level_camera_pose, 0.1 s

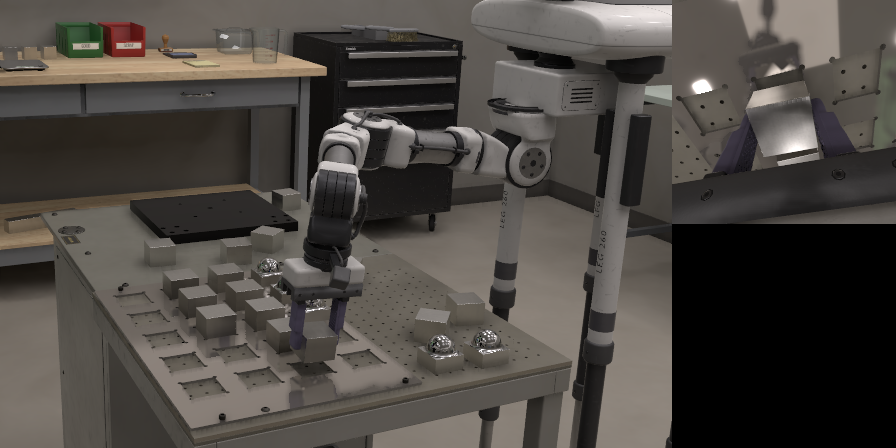R -10 568 1296, -10 99 4, -89 -7 -45, 51. Base. Camera 619, 1 29 96, 100 -4 0
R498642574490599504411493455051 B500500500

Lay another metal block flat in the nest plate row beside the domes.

R497643574490599503411492454042
